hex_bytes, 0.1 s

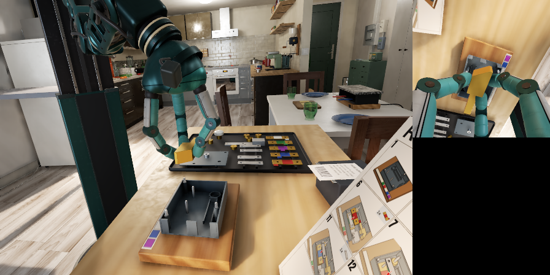R -47 138 357, 3 100 -2, -91 3 40, 25, tips 0 -24 152, 16 9 151, -18 10 151. Base. Camera 1154, -2 33 95, 100 7 0

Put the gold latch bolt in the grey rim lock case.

7FE80189C800800800EF5800800800800800800800800800800800800
